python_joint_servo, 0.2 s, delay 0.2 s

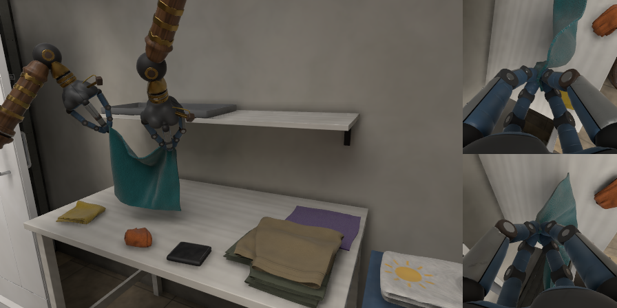R joints 34 117 -139 125 34 -27 -7, 650 -164 322, 43 22 -88, -66 74 -13, 4, tips 0 -13 180, 10 1 181, 0 11 183, -10 -4 181. L joints 26 17 -39 132 20 -113 85, 617 100 374, 43 -27 -86, -54 -84 -1, 2, tips 0 10 180, 13 -3 180, 1 -12 180, -11 2 182. Torso joints 544. Base. Camera -153 -836 545, 85 46 -25, 47 -88 -3
right.servo_j([0.596, 2.049, -2.433, 2.178, 0.595, -0.473, -0.125])
right.gripper.move(0.004)
right.move_thumb(0.000, -0.013, 0.180)
right.move_index(0.010, 0.001, 0.181)
right.move_middle(0.000, 0.011, 0.183)
right.move_ring(-0.010, -0.004, 0.181)
left.servo_j([0.454, 0.290, -0.682, 2.297, 0.357, -1.968, 1.483])
left.gripper.move(0.002)
left.move_thumb(0.000, 0.010, 0.180)
left.move_index(0.013, -0.003, 0.180)
left.move_middle(0.001, -0.012, 0.180)
left.move_ring(-0.011, 0.002, 0.182)
torso.move(0.544)
base.move(0.000, 0.000, 0.000)

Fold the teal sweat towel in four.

right.servo_j([0.512, 2.152, -2.461, 2.184, 0.861, -0.475, -0.363])
right.gripper.move(0.000)
right.move_thumb(0.000, 0.004, 0.170)
right.move_index(-0.018, 0.000, 0.163)
right.move_middle(0.000, -0.020, 0.164)
right.move_ring(0.018, 0.000, 0.162)
left.servo_j([0.465, 0.284, -0.729, 2.282, 0.300, -1.979, 1.375])
left.gripper.move(0.000)
left.move_thumb(0.000, -0.009, 0.169)
left.move_index(-0.014, 0.000, 0.163)
left.move_middle(0.000, 0.015, 0.163)
left.move_ring(0.018, 0.000, 0.163)
torso.move(0.543)
